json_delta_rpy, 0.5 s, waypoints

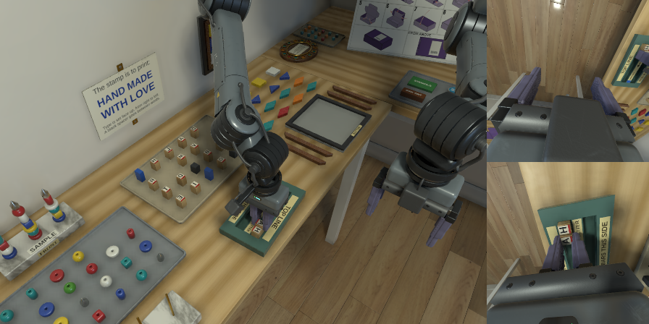R 368 -15 43, 0 0 -100, 8 -100 0, 19. L 330 240 216, 0 0 -100, 0 -100 0, 94. Base. Camera 778 247 725, -56 -43 -71, -60 80 -1

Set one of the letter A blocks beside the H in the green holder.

{"right": {"position": {"x": 0.0, "y": 0.0, "z": -6.0}, "rotation": {"roll": 0.0, "pitch": -0.1, "yaw": 0.0}, "grip": 0.32}, "left": {"position": {"x": 0.0, "y": -0.6, "z": 0.6}}, "base": {"forward": -0.5, "left": -0.2, "turn_left": 0.0}}
